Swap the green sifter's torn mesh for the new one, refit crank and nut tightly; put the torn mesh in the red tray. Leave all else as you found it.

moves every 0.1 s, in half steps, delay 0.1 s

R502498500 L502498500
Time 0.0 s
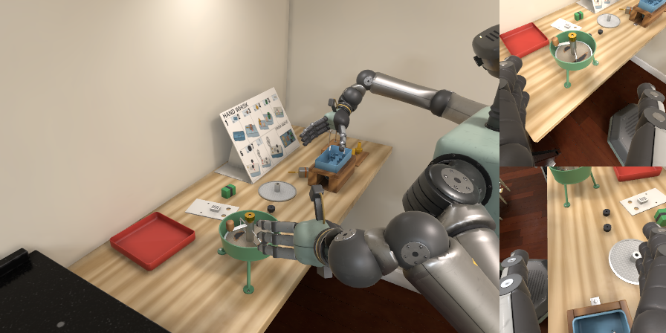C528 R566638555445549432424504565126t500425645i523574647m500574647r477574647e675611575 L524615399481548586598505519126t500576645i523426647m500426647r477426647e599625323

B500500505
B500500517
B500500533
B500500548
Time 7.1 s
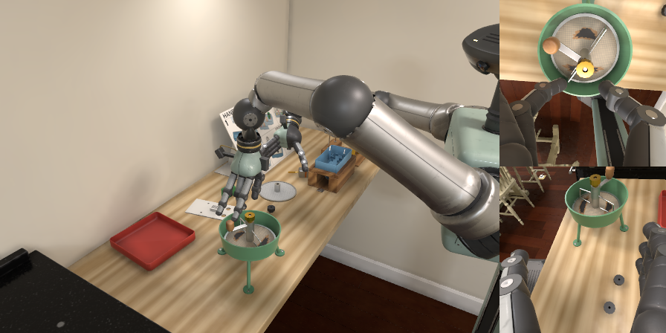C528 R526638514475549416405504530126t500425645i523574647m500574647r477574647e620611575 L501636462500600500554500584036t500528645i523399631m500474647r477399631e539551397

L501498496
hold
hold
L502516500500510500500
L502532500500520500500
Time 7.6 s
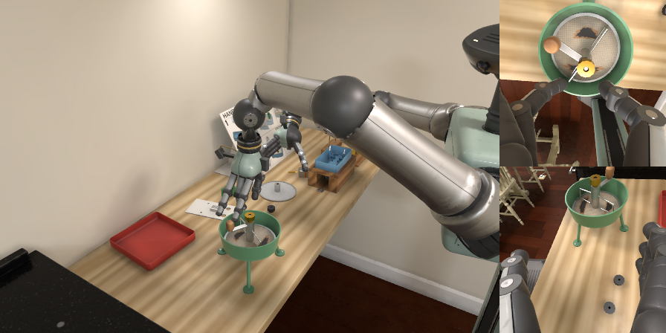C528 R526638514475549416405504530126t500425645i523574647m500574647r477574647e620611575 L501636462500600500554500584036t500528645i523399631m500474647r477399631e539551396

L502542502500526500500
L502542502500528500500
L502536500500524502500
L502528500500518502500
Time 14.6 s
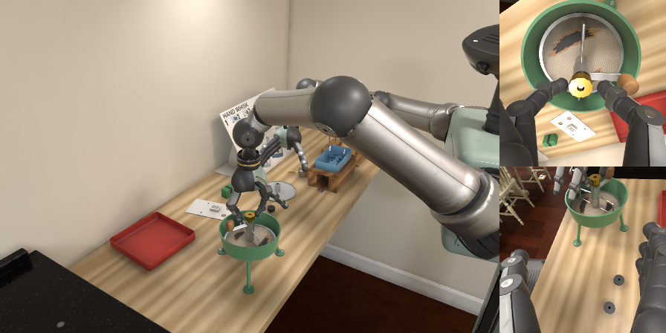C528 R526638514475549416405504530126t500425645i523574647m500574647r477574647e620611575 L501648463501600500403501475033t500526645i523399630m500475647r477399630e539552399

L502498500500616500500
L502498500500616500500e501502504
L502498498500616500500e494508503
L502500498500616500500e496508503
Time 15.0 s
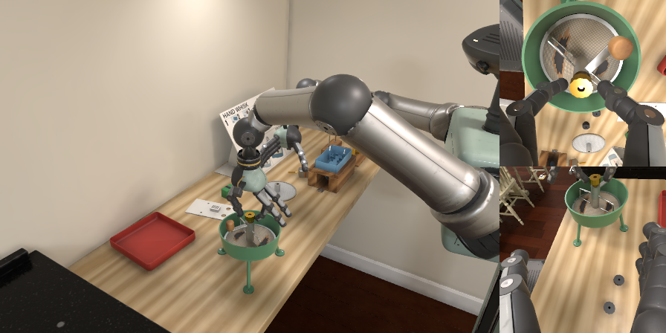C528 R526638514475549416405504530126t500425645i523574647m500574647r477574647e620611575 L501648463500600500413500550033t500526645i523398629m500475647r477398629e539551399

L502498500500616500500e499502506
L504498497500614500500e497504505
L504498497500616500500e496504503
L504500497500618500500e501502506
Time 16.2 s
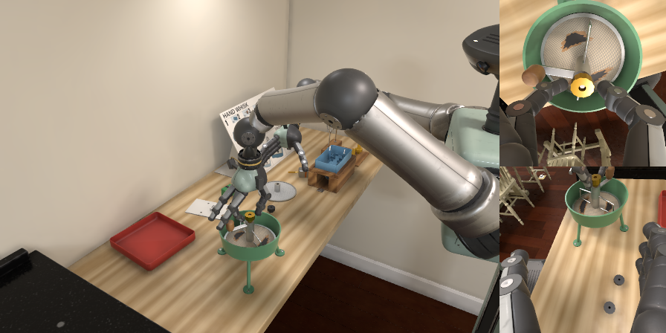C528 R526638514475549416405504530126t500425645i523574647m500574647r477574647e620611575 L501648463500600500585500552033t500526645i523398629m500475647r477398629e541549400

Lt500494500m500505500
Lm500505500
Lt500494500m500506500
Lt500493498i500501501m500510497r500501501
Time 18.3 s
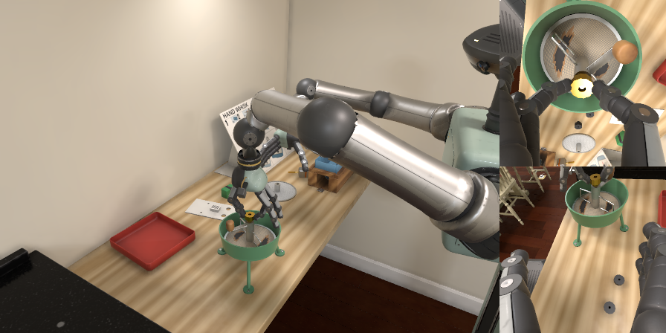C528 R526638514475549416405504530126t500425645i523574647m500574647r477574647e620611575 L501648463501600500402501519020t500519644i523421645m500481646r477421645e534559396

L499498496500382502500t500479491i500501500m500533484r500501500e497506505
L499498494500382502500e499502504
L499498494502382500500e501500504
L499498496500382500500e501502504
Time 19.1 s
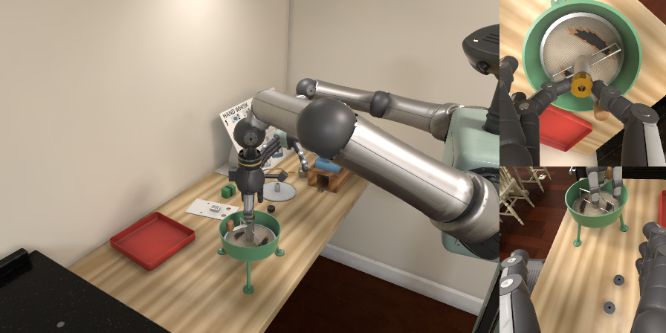C528 R526638514475549416405504530126t500425645i523574647m500574647r477574647e620611575 L501648463500600500500500400020t500519644i523422645m500481646r477422645e533560396

L501498496500382502500e501500506
L501498496500384502500e499504504
L499498496500406500500t500482492m500530486e499504506
L499498496500450500500
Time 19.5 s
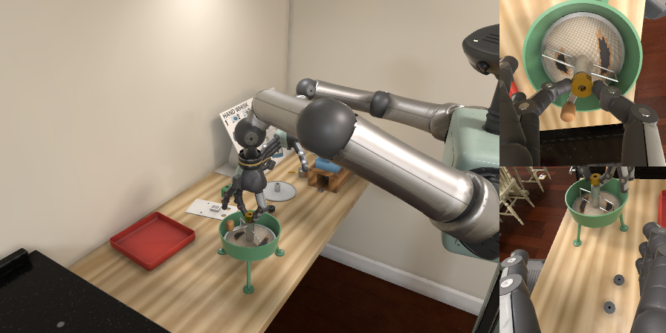C528 R526638514475549416405504530126t500425645i523574647m500574647r477574647e620611575 L501648463500600500576500435020t500519644i523422645m500481646r477422645e533560396

L499498496500486500500m500529486
hold
hold
Lt500489497m500517494
L501498496500504502500t500499500m500502500
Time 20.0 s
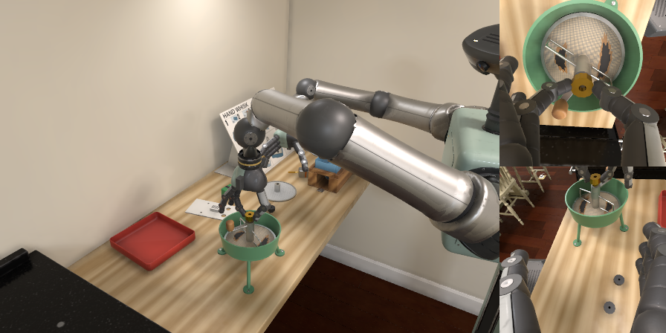C528 R526638514475549416405504530126t500425645i523574647m500574647r477574647e620611575 L501648463500600500584500446020t500519645i523422645m500482646r477422645e533560396

Lt500501500m500499500
L501500496500506500500
L501500496500514500500t500501499m500500499
L502500498500528500500m500500499
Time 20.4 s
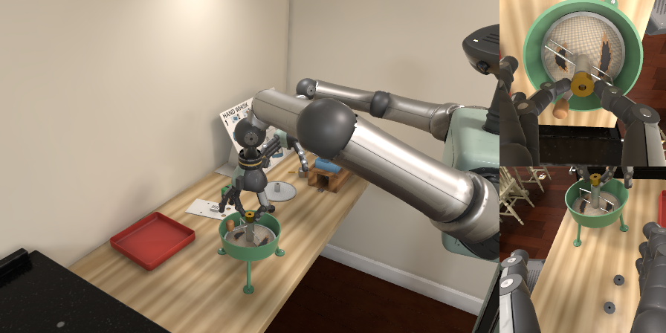C528 R526638514475549416405504530126t500425645i523574647m500574647r477574647e620611575 L501648462500600500581500441024t500521645i523422645m500479647r477422645e533560395

L502498498500550500500t500504500i500498499m500496500r500498499
L502498498500572500500t500506500i500488494m500495500r500488494e510484513
L502498498498592500500t500505500i500486492r500486492
L502498498498608500500t500503500i500483490m500498500r500483490
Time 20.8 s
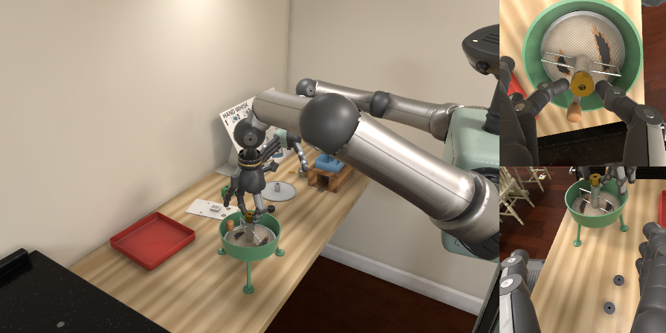C528 R526638514475549416405504530126t500425645i523574647m500574647r477574647e620611575 L501648462500600500550500413031t500525645i523417642m500476647r477417642e535558396

L500498498500614500500i500485490r500488492e517478515
L500498498500616498500i500489492r500491494
L502498498498614500500i500494495r500493494
L502498498500612500500i500498498e504496510
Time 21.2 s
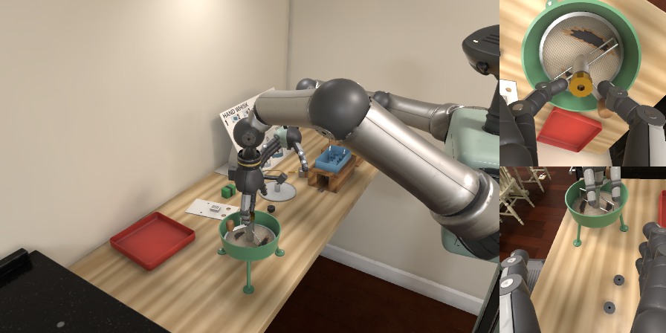C528 R526638514475549416405504530126t500425645i523574647m500574647r477574647e620611575 L501648462500600500467500406034t500527645i523399631m500475647r477401633e538552398

L502498498500612500500i500497497r500497497e495506505
L500500498500614500500e492510503
L500500500498616500500e495508507
L502498500498616500500i500496496
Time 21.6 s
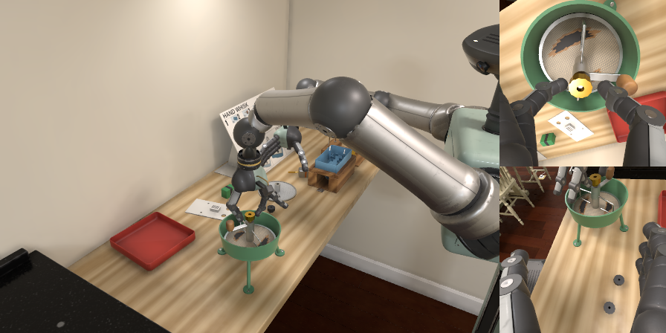C528 R526638514475549416405504530126t500425645i523574647m500574647r477574647e620611575 L501648462500600500407500463034t500527645i523400632m500475647r477398629e539552398

L502498500500614500500e499504506
L502498500500614500500
L502500498500616500500e497504505
L504498497498618500500e492508503
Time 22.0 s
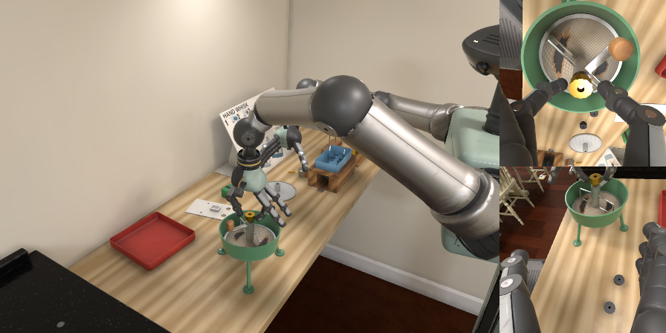C528 R526638514475549416405504530126t500425645i523574647m500574647r477574647e620611575 L501648463500600500412500547034t500527645i523400632m500475647r477398629e539551399

L502498498498616500500e497506505
L502498500500616500500e501502508
L504498497500616500500e499504504
L504498497500618500500e496504503
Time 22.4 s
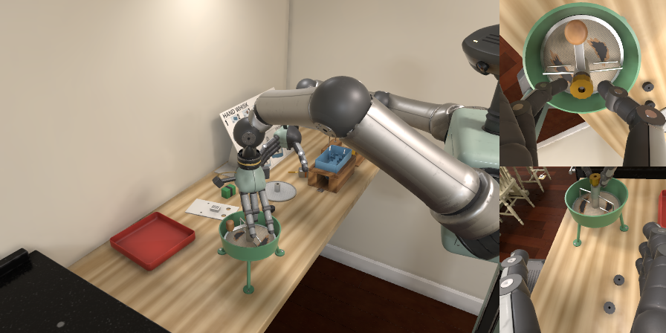C528 R526638514475549416405504530126t500425645i523574647m500574647r477574647e620611575 L501648463500600500480500598034t500527645i523400632m500475647r477398629e539552399

L502500498500616500500e499502506
L502500498498616500500e499502506
L504498497498616500500
L504498497500610500500
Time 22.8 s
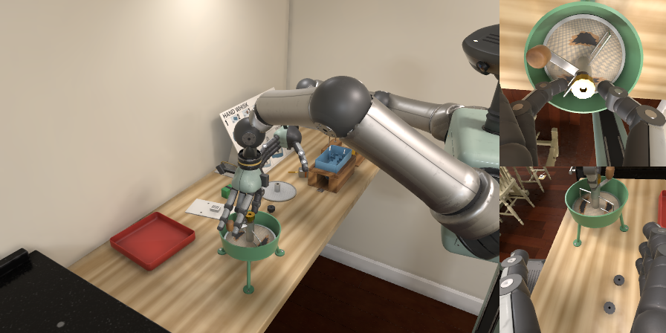C528 R526638514475549416405504530126t500425645i523574647m500574647r477574647e620611575 L501648463500600500562500578034t500527645i523400632m500475647r477398629e539552399

L504498497500572500500
L502498498500526500500
hold
hold
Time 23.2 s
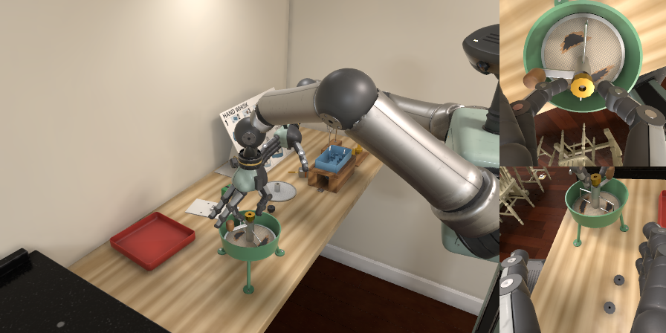C528 R526638514475549416405504530126t500425645i523574647m500574647r477574647e620611575 L501648463500600500590500545034t500527645i523400632m500475647r477398629e541549400

Lt500499500i500497497m500501500
Lt500496500m500505500
hold
Lt500496500i500497497m500505500
Lt500496500m500505500
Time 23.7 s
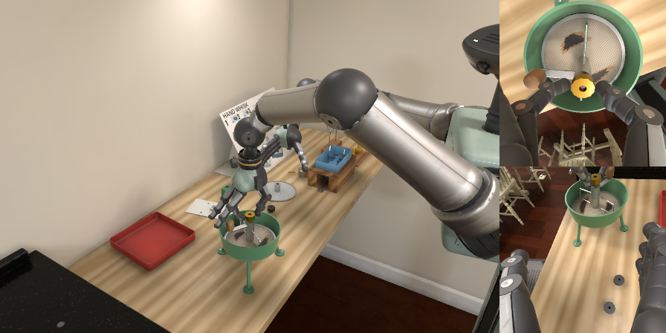C528 R526638514475549416405504530126t500425645i523574647m500574647r477574647e620611575 L501648463500600500589500545027t500524645i523401632m500479647r477398629e541549400

Lt500496500m500504500
Lt500500501m500501500
Lt500492497i500498498m500514495r500502502
Lt500482493i500501501m500528487r500504503
Lt500475488i500504503m500537479r500506505
L502498498500496500500i500505504r500506505
L502498498500470500500t500475489i500506504m500536480r500506505e483522497
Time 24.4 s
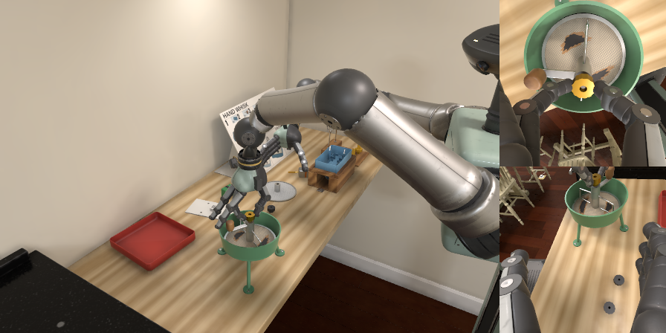C528 R526638514475549416405504530126t500425645i523574647m500574647r477574647e620611575 L501648463500600500589500545020t500520644i523403634m500483646r477401632e541549400

L502498498500438500500t500475489i500507505r500507505
L502498498502412500500r500507504
L502496498502398502500i500506504r500507504
L502496498500394502500i500504502r500507504
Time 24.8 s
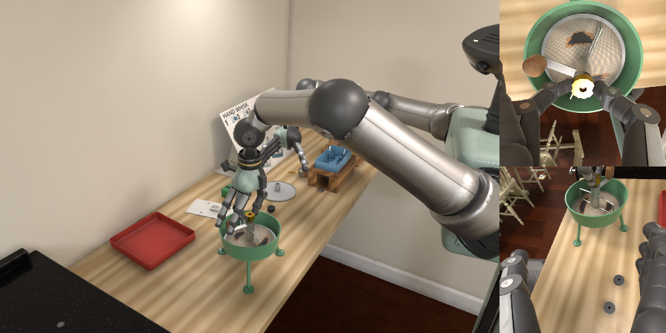C528 R526638514475549416405504530126t500425645i523574647m500574647r477574647e620611575 L501648463500600500564500577019t500520644i523410639m500483646r477409638e538553398

L500498498500390500500t500476489i500502501r500506504
L500498498502390500500i500502501r500506503
L500496498502390500500i500503502r500506503e490518502
L500496498502390500500r500506503e497508505
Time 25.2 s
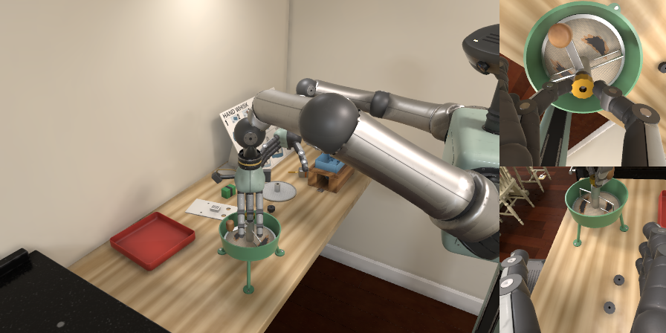C528 R526638514475549416405504530126t500425645i523574647m500574647r477574647e620611575 L501648463500600500488500599019t500520644i523414642m500483646r477416642e534559396

L500498498500390502500e501498508
L500498498500392502500e503496508
L498496498502390502500i500499499e501500506
L497496496502390500500e499502504
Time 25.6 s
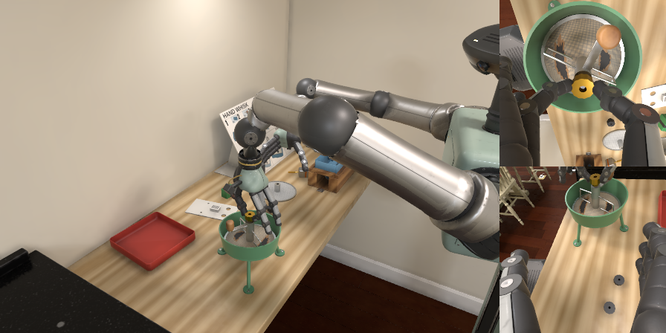C528 R526638514475549416405504530126t500425645i523574647m500574647r477574647e620611575 L501648463500600500419500559019t500520644i523417643m500483646r477422645e534559396

L497498496502390500500e499502504
L499498496500390502500i500502501m500536480e499502504
L499496494500390502500e498502502
L499498494500390502500t500478490i500503501m500535481e503498504
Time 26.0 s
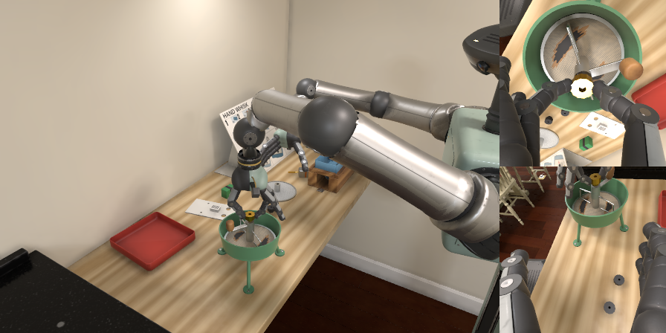C528 R526638514475549416405504530126t500425645i523574647m500574647r477574647e620611575 L501648463500600500402500481019t500519644i523416643m500482646r477422645e534559396

L499498494500390502500e501502504
L499496494500390502500e501500504
L499498494502390502500i500503501m500535482e496504503
L499498494502392502500e501500504
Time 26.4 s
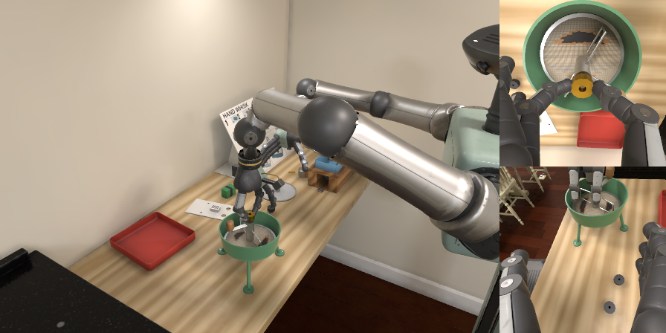C528 R526638514475549416405504530126t500425645i523574647m500574647r477574647e620611575 L501648463500600500448500414019t500519644i523419644m500482646r477422645e534559396

L499496494500390500500e501500506
L501496494500390500500m500534482e501498508
L501498496500392500500t500479491e499502504
L501498496500392502500e501500506
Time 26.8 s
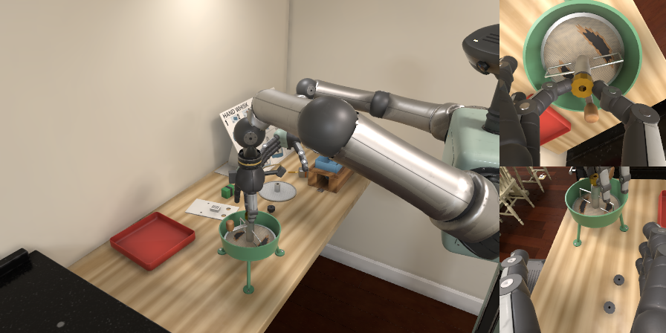C528 R526638514475549416405504530126t500425645i523574647m500574647r477574647e620611575 L501648463500600500527500404019t500519644i523422645m500482646r477422645e534559396

L501498496500396502500m500533483
L501498496500430500500
hold
L501498494500496500500
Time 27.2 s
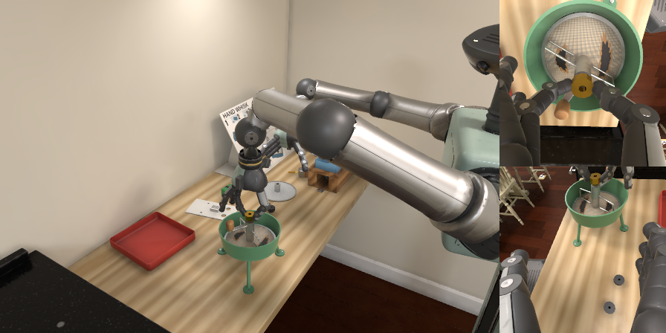C528 R526638514475549416405504530126t500425645i523574647m500574647r477574647e620611575 L501648463500600500583500444020t500519644i523422645m500482646r477422645e533560395

hold
Lt500484493m500527487
Lt500494498m500511497
L501498496500504500500t500501500m500500501
Lm500499500
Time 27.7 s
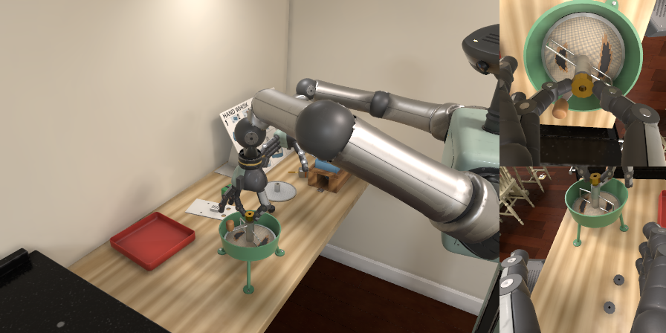C528 R526638514475549416405504530126t500425645i523574647m500574647r477574647e620611575 L501648463500600500584500446020t500520644i523422645m500482646r477422645e533560395

L501498496498506500500
L501500496498514500500t500501500m500500499e506492511
L502500498500524500500t500502500m500499499
L502498498500546500500t500505500i500493497m500495500r500493497
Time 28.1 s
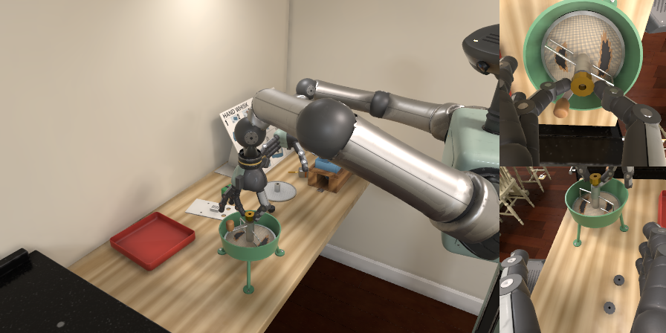C528 R526638514475549416405504530126t500425645i523574647m500574647r477574647e620611575 L501648462499600500579500439025t500522645i523422645m500479647r477422645e534559396

L502498498500570498500t500505500i500485491m500495500r500486492
L502498498500592498500t500503500i500484490r500486492e512484512
L502498498500606500500i500485490m500499500r500487491
L502498498500614500500i500488492r500489492
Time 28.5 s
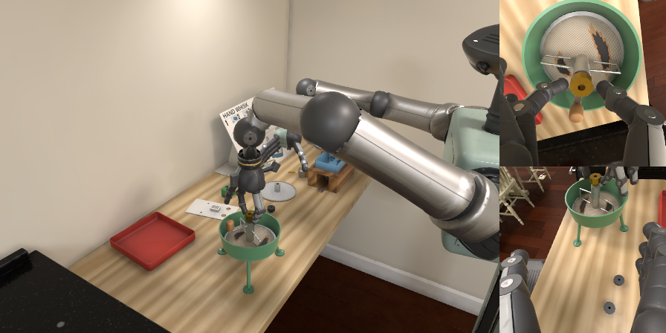C528 R526638514475549416405504530126t500425645i523574647m500574647r477574647e620611575 L501648462500600500543500410033t500526645i523410638m500475647r477411639e535557397

L502500498500616500500i500492494r500491493e517476517
L500498498500614500500
L500496498498612500500i500498498r500496497e506494511
L502498498498614500500r500497498e495508507
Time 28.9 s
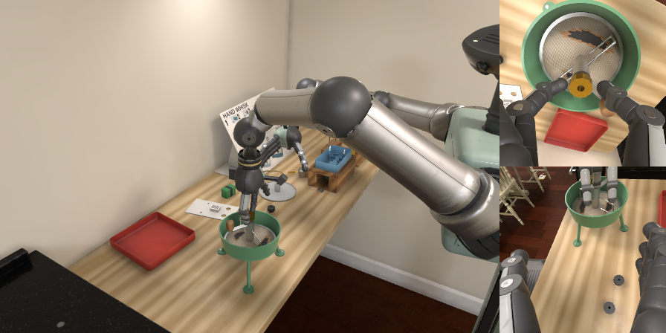C528 R526638514475549416405504530126t500425645i523574647m500574647r477574647e620611575 L501647462500600500450500413033t500526645i523399630m500475647r477400631e539551399

L500500498500614500500
L500500500500616500500e499502508
L502498500498616500500e495508507
L502498498498614500500e495508505
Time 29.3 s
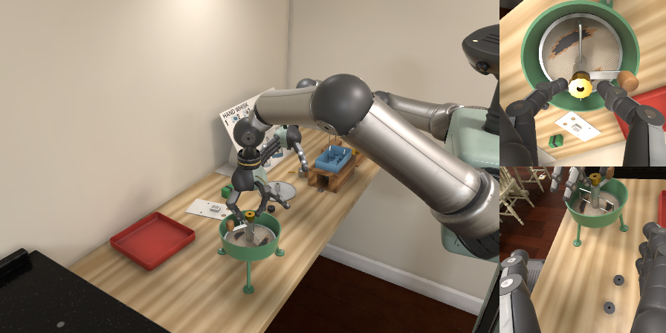C528 R526638514475549416405504530126t500425645i523574647m500574647r477574647e620611575 L501648463500600500404500471033t500526645i523398629m500475647r477397629e539551399

L502498498500616498500e499502506
L502500500500618498500e499504506
L502498500500616500500e495508505
L504500497500616500500e497504505
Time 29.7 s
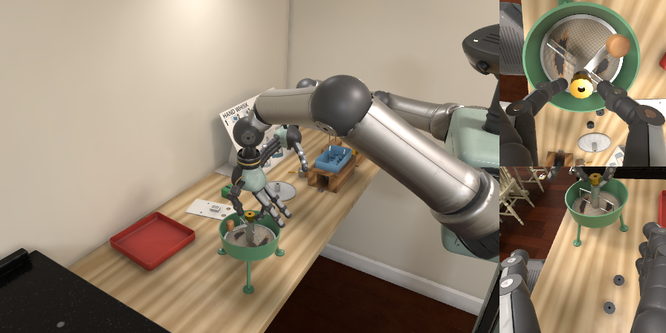C528 R526638514475549416405504530126t500425645i523574647m500574647r477574647e620611575 L501648463500600500416500555033t500526645i523398629m500475647r477397629e539551399

L504498497500616500500e499500506
L504498497498616500500e499504506
L502498498498616500500e497506507
L502500500500616500500e499502506
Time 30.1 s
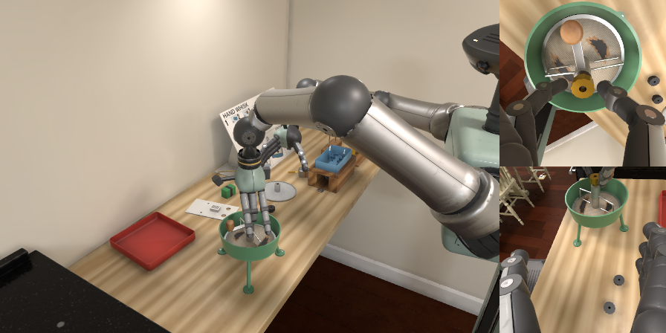C528 R526638514475549416405504530126t500425645i523574647m500574647r477574647e620611575 L501647463500600500488500599033t500526645i523398629m500475647r477397629e539552399

L502498498500616500500e501502504
L504498497500616500500
L504498497500614500500
L502498498500578500500
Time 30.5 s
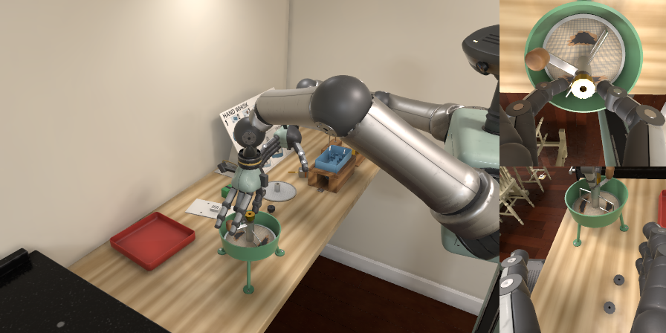C528 R526638514475549416405504530126t500425645i523574647m500574647r477574647e620611575 L501648463500600500568500573033t500526645i523398629m500475647r477397629e540551399

L502498498500530500500
hold
hold
Lm500501500
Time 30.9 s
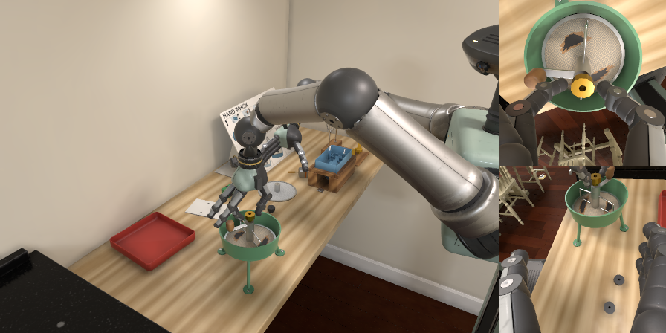C528 R526638514475549416405504530126t500425645i523574647m500574647r477574647e620611575 L501648463500600500589500545033t500526645i523398629m500475647r477397629e542549400

Lt500496500m500505500
hold
Lt500496500m500505500
Lt500496500m500505500
Lt500496500
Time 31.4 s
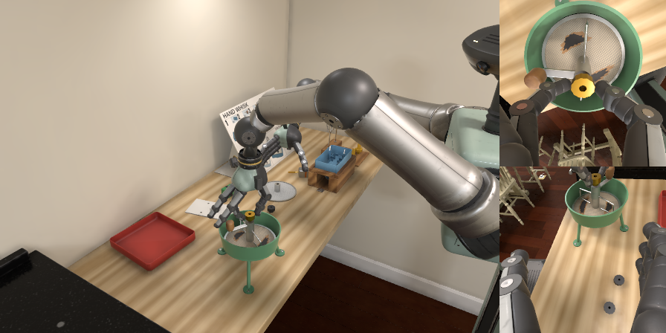C528 R526638514475549416405504530126t500425645i523574647m500574647r477574647e620611575 L501648463500600500589500545024t500522645i523398629m500480647r477397629e542549400

Lt500493498i500501501m500511496r500501501
Lt500484494i500505504m500525488r500504503
L502500498500498500500t500476489i500506505m500537479r500507506
L502498498500474500500i500506505r500507505e481522497
L502498498500440500500t500475488i500506505m500536480r500506505
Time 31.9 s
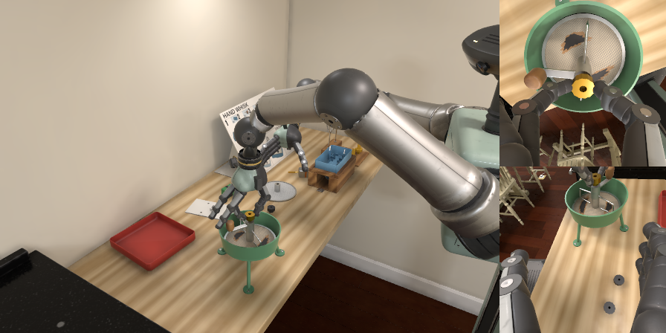C528 R526638514475549416405504530126t500425645i523574647m500574647r477574647e620611575 L501648463500600500585500552020t500520644i523403633m500483646r477403634e540550399

L502498498502414500500i500506505r500506505
L502498498500400500500i500507505r500507504
L502498498500394500500t500476489i500507504r500506504
L502498498500390502500i500506504r500505503
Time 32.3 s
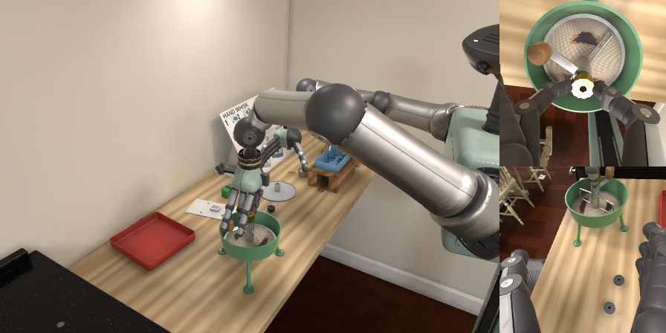C528 R526638514475549416405504530126t500425645i523574647m500574647r477574647e620611575 L501648463500600500540500592019t500520644i523409638m500483646r477410639e537554398

L500498498502390502500i500506504r500507504e488520500
L500498498502390500500i500507504r500506503
L500498498502392500500i500503502e492514503
L499498496500390500500r500504502e499502506
